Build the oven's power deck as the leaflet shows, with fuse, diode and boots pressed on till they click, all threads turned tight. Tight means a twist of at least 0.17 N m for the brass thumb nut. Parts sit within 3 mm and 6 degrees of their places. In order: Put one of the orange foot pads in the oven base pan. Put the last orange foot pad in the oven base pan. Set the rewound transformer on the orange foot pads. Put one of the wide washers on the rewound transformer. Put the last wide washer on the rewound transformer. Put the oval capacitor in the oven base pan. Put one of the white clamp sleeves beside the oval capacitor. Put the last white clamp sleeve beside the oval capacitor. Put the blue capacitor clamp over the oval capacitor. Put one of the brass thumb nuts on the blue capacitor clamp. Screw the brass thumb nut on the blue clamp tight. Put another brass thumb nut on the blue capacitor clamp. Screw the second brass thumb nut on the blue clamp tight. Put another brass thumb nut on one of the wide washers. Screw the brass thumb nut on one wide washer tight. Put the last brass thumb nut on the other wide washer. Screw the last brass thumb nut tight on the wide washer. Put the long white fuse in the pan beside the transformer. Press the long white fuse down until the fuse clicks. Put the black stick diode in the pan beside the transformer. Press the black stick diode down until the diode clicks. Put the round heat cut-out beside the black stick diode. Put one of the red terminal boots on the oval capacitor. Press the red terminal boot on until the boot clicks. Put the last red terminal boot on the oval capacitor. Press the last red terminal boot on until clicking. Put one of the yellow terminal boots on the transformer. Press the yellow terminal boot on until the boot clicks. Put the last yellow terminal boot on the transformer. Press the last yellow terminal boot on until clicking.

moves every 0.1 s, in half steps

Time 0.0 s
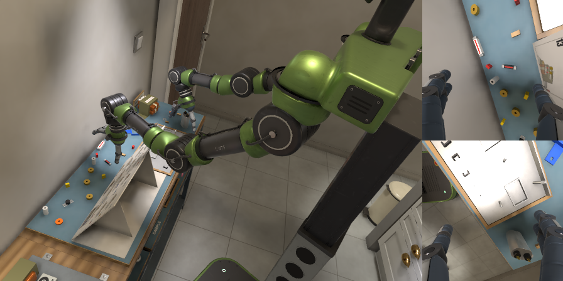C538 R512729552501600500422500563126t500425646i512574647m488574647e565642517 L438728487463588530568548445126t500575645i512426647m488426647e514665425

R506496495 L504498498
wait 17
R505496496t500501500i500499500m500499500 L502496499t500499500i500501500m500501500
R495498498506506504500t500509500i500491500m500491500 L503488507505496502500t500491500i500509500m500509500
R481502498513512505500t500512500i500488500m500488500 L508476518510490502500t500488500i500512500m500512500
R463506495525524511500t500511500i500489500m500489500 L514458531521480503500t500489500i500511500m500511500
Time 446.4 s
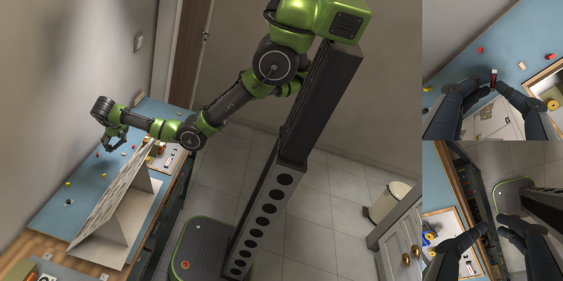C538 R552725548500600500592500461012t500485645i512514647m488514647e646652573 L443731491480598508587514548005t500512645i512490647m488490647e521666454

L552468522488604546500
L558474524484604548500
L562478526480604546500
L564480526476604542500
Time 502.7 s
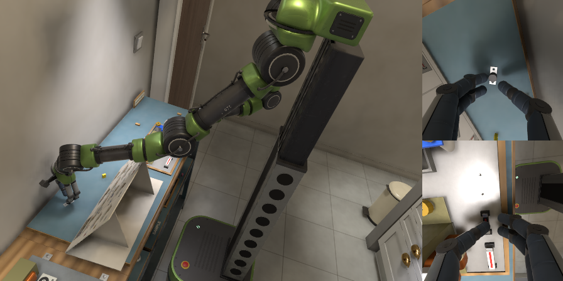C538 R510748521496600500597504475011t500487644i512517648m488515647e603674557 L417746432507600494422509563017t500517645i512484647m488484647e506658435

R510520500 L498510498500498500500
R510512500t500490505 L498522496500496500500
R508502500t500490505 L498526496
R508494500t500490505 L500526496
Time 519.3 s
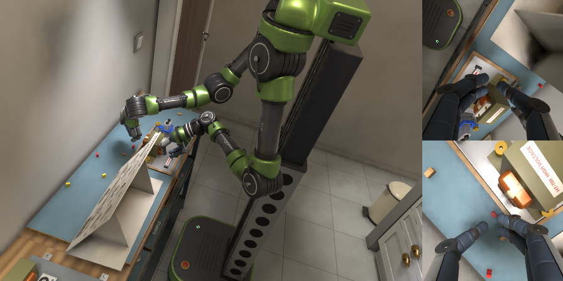C538 R458738519512598515567503426013t500484646i512515647m488515647e540660529 L501725488467594508410471468013t500515646i512485647m488486647e577670414

R504554500
hold
hold
hold
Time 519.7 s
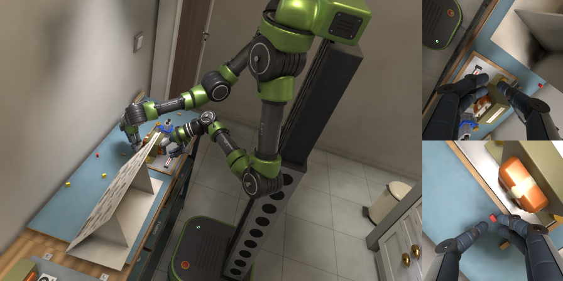C538 R458744519512598515567503426013t500484646i512515647m488515647e538659528 L501725488467594508410471468013t500515646i512485647m488486647e577671414

hold
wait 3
R502498502 L504498502
L504498504
R502498504
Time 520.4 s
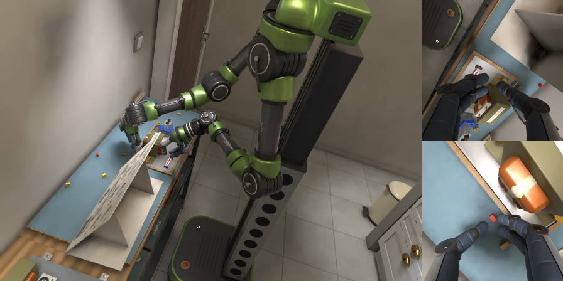C538 R458745519511598515567503426013t500484646i512515647m488515647e538659528 L501725488467594508410471468013t500515646i512485647m488486647e577671414

hold
hold
hold
R502512500500498500500
R502524498
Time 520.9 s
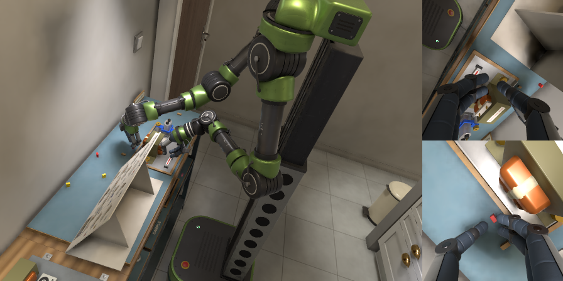C538 R458745519511598515567503426013t500484646i512515647m488515647e538659528 L501725489467594508410471468013t500515646i512485647m488486647e576671414

R502528498500496500500
R502526500
R502520502
R502514502
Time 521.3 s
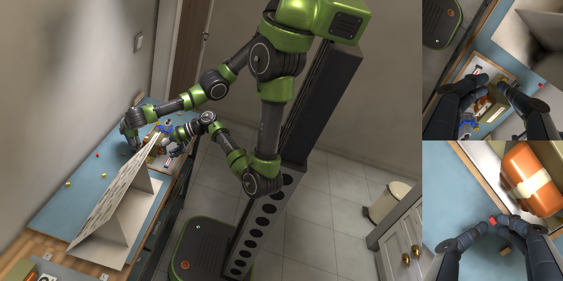C538 R458749519512598515569503427013t500484646i512515647m488515647e535657527 L501725489467594508410471468013t500515646i512485647m488486647e576671414

R502508502
hold
hold
Rt500505500i500496500m500495500
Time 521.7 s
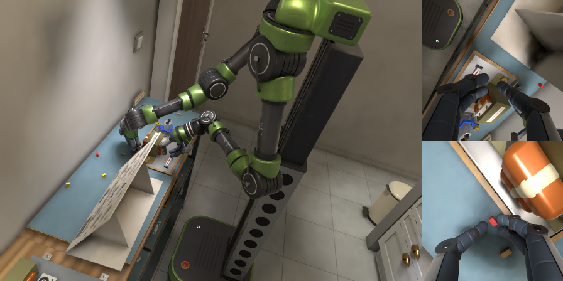C538 R458750519511598515569503427013t500484646i512515647m488515647e534656527 L501725489467594508410471468013t500515646i512485647m488486647e576671414

Ri500495500
Rt500506500i500495500m500495500
Rt500506500i500495500m500494500
Rt500506500i500495500m500494500
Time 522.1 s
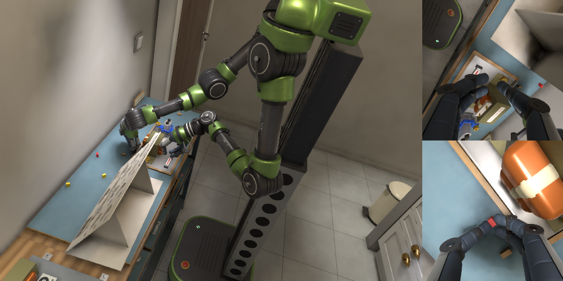C538 R458750519511598515569503427003t500490646i512510647m488510647e535656527 L501725489467594508410471468013t500515646i512485647m488486647e576671414

Rt500500499i500499500m500494500
Rt500503498i500496498m500498499
Rt500504497i500495497m500499498
Rt500506498i500495498m500499498
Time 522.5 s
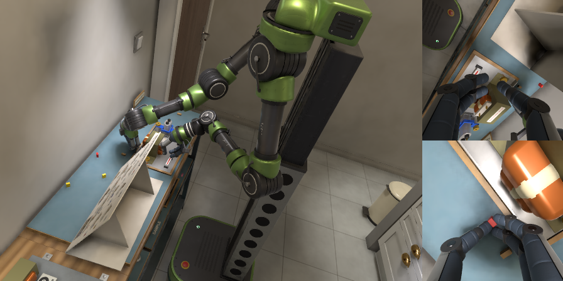C538 R458751519511598515569503427000t500491645i512510647m488505646e535656527 L501725489467594508410471468013t500515646i512485647m488486647e576671414

hold
hold
R502490500i500494498
R502478500
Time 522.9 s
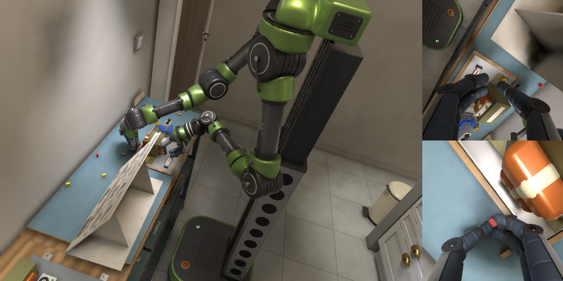C538 R458750519511598515569503427000t500492645i512510647m488504645e535656527 L501725489467594508410471468013t500515646i512485647m488486647e576671414

R504454502
R508432506
R520406518500502500500
R538392534500502498500
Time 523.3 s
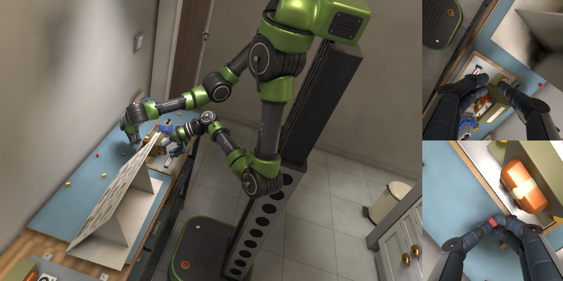C538 R458742519511598515569503427000t500492645i512510647m488504645e540661529 L501725489467594508410471468013t500515646i512485647m488486647e576671414

R564396560500502496500
R586412580498504494500
R603434599498504494500
R611450607498504494500
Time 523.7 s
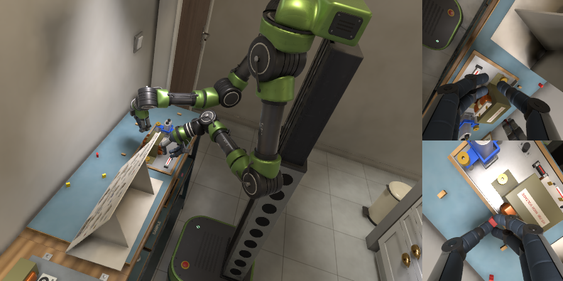C538 R469728529513598514567502426000t500492645i512510647m488504645e555669537 L501725489467594508410471468013t500515646i512485647m488486647e576671414

R613462607500504492500
R609472603500504492500
R595486591500504494500 L502500500
R580498574500504494500
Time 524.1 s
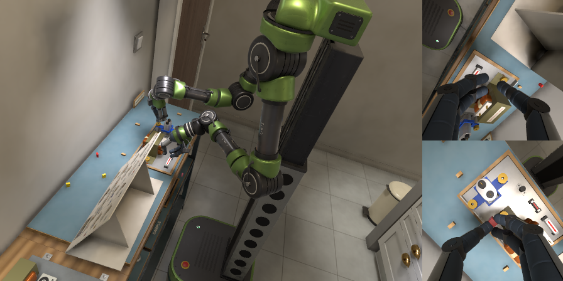C538 R485723545516598513566499425000t500492645i512510647m488504645e571674545 L501725489467594508410471468013t500515646i512485647m488486647e576671414

R554512550
R532520528
R514518512
hold
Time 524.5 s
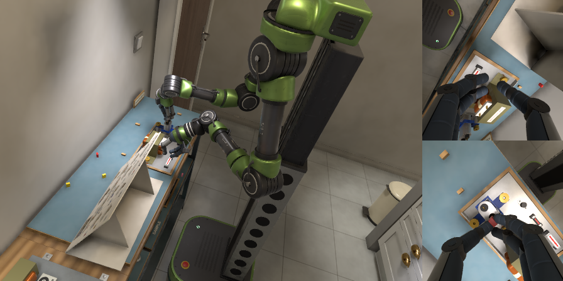C538 R492725552518597512565497424000t500492645i512510647m488504645e578675547 L501725489467594508410471468013t500515646i512485647m488486647e576671414

hold
hold
hold
R504502498502504504500t500503499i500493497
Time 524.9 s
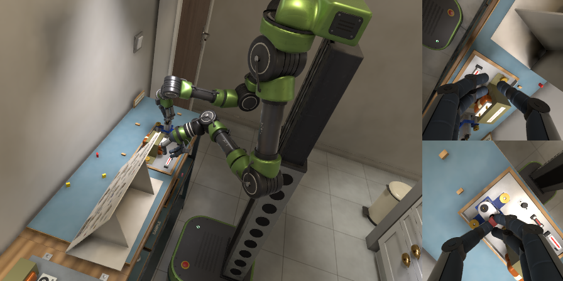C538 R492726552519597513565498424000t500492645i512510647m488504645e578675547 L501725489467594508410471468013t500515646i512485647m488486647e576671414

R506506498502506508500
R506508498502506508500
R504510500502504506500
R502506500
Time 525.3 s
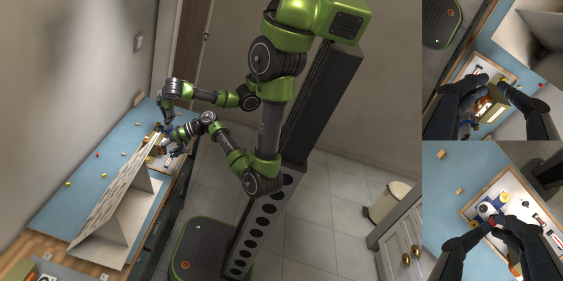C538 R492727551515598513563501422000t500492646i512510647m488504645e579676547 L501725489467594508410471468013t500515646i512485647m488486647e576671414

R500504502
R498502502
hold
hold
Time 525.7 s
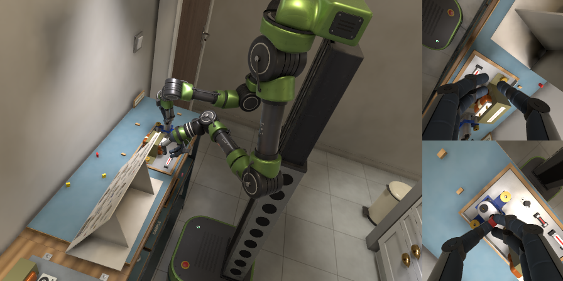C538 R492727552515598514562501422000t500492646i512510647m488504645e579676547 L501725489467594508410471468013t500515646i512485647m488486647e576671414

R502502500500498500500
R504504498500490500500
R506504498500482500500
R506504498500482500500
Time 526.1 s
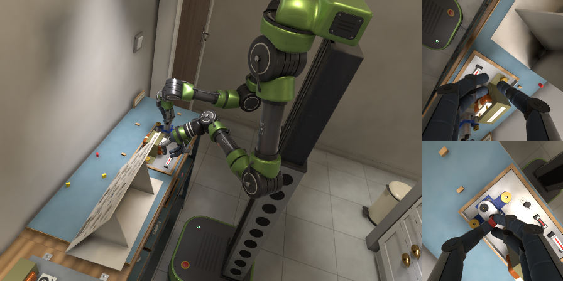C538 R492727551515598515566501425000t500492646i512509646m488504645e579676547 L501725489467594508410471468013t500515646i512485647m488486647e576671414

hold
hold
R502504500
hold
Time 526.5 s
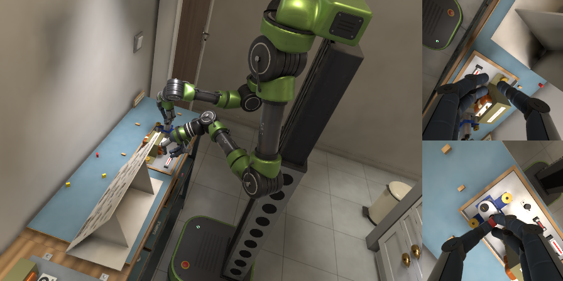C538 R492727551514598515569501428000t500492646i512509646m488504645e581676547 L501725489467594508410471468013t500515646i512485647m488486647e576671414

hold
R502500500500510504500
R502496502500520506500
R502494502500520506500
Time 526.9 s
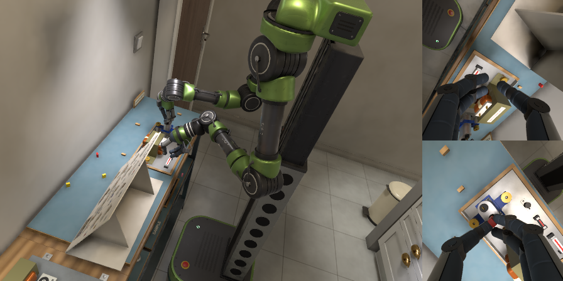C538 R492727551513598515565502424000t500492646i512509646m488504645e581676547 L501725489467594508410471468013t500515646i512485647m488486647e576671414

R502490502
R502490500
R502490500
hold
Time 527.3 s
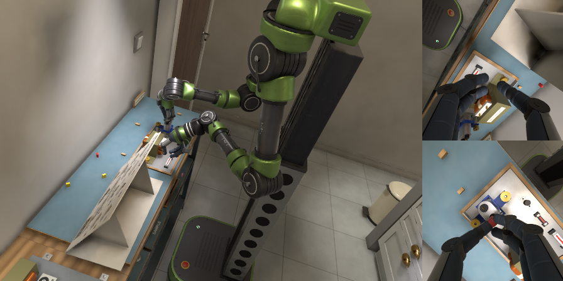C538 R492726551513598514562503422000t500492646i512509646m488504645e580676547 L501725489467594508410471468013t500515646i512485647m488486647e576671414

hold
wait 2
R504500498500500502500
R506502498500502506500
R506504498
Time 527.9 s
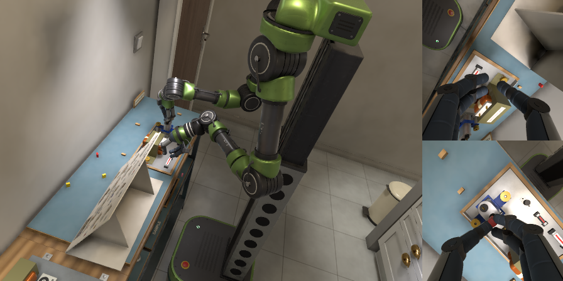C538 R492726551512598514562504421000t500492646i512509646m488504645e581676547 L501725489467594508410471468013t500515646i512485647m488486647e576671414

R506506498
R502504500
R498504502
R496502502
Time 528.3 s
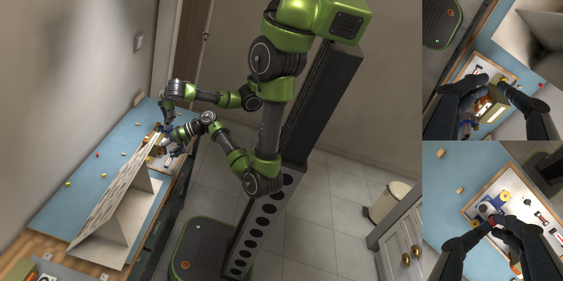C538 R492727551510598514561505421000t500492646i512509646m488504645e581676548 L501725489467594508410471468013t500515646i512485647m488486647e576671414

R494500502
R498500500
R504500500500498500500
R506502498500490502500
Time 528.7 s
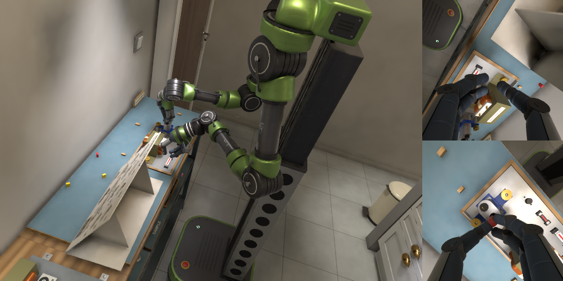C538 R491727551510598514561505421000t500492646i512509646m488504645e581676547 L501725489467594508410471468013t500515646i512485647m488486647e576671414

R508502498500482502500
R506502498500482502500
hold
hold
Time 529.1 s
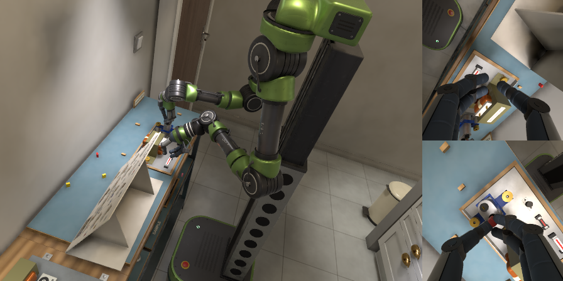C538 R492728551509599515567505426000t500492646i512509646m488504645e583676548 L501725489467594508410471468013t500515646i512485647m488486647e576671414

hold
hold
R502500500500494498500i500495499
R502502500498488498500t500503499m500501501
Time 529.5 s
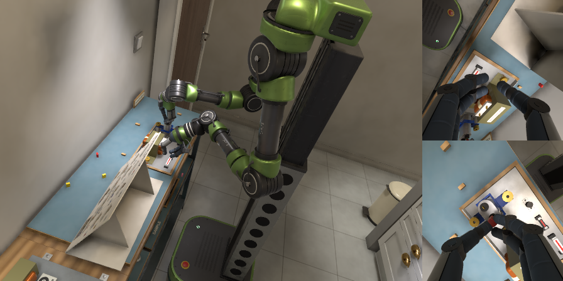C538 R492728551508599515568505427000t500492646i512510647m488504645e584676548 L501725489467594508410471468013t500515646i512485647m488486647e576671414

R502502500498488498500i500496499
R502502500t500502500i500497499
Rt500501500i500499500m500500499
Rt500499500i500501500
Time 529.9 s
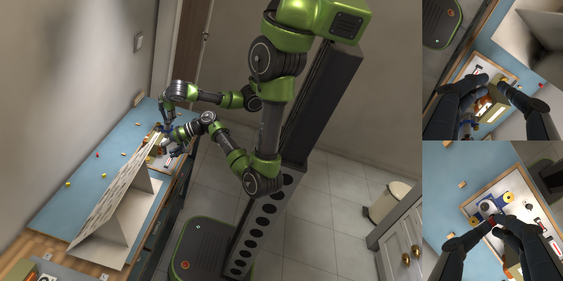C538 R492728551509599514572504431000t500491646i512510647m488505646e584676548 L501725489467594508410471468013t500515646i512485647m488486647e576671414

Rt500498499i500502499m500502499
Rt500497499i500503499m500504500
Rt500496500i500504500m500505501
Rt500495500i500504500m500506501
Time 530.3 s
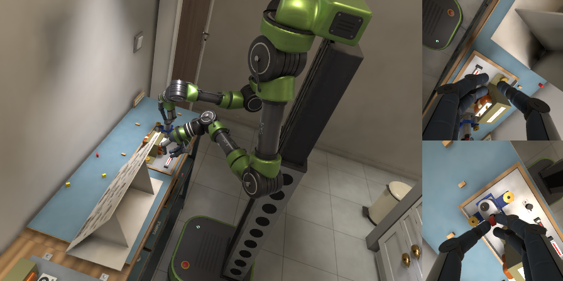C538 R492728551509599514572504431005t500488646i512513647m488508645e584676548 L501725489467594508410471468013t500515646i512485647m488486647e576671414

Ri500502500m500506501
hold
Rm500503501
hold
hold
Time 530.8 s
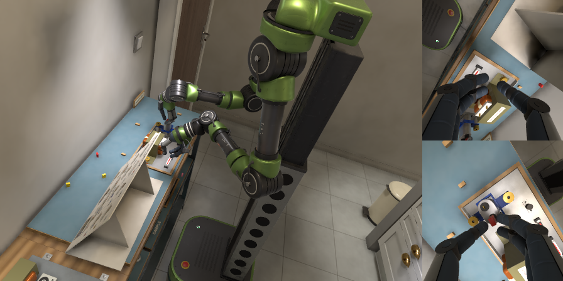C538 R492728551509599514572504431013t500484646i512515647m488514646e584676548 L501725489467594508410471468013t500515646i512485647m488486647e576671414

R504498504480494510500
R506498506464490520500t500505500i500495500m500496500
R508496508464490520500m500495500
Rt500505500i500495500m500495500
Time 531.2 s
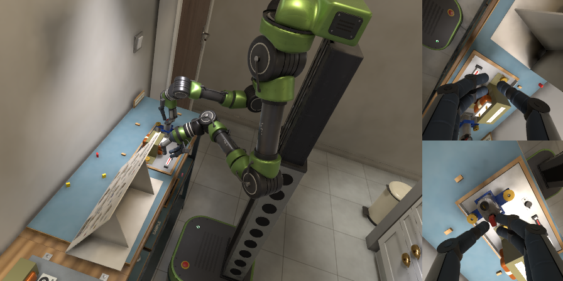C538 R492728551502600502574500433007t500488646i512512647m488512647e590676549 L501725489467594508410471468013t500515646i512485647m488486647e576671414

Rt500505500i500494500m500495500
Rt500505500i500494500m500495500
Rt500501500i500499500m500497500
Rt500502498i500498498m500500499
